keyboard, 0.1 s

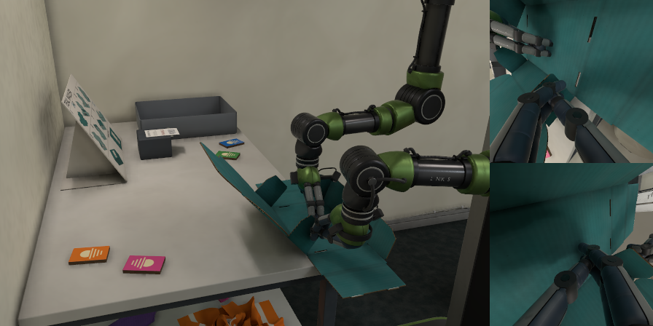R 174 567 1003, 8 77 -64, 9 -64 -76, 0, tips 0 28 139, 12 19 153, -12 21 154. L 172 533 851, -30 73 62, 32 69 -65, 0, tips 0 -28 139, 12 -17 151, -12 -18 152. Base. Camera 1375, 0 38 93, 100 0 0

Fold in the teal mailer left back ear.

L> d11 f3 s20 e1
